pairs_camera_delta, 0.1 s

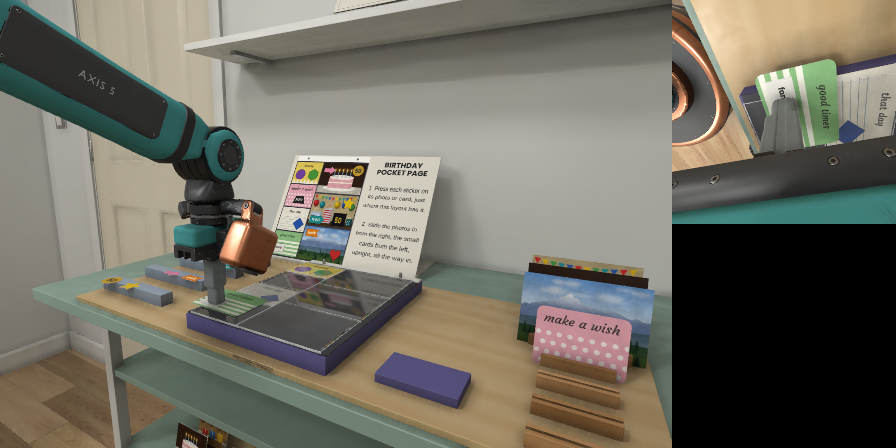R -193 116 646, 0 98 19, 52 -16 84, 0. Camera 288, 0 -98 -19

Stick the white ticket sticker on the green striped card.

position x=-12 y=-5 z=+6 grip=+1
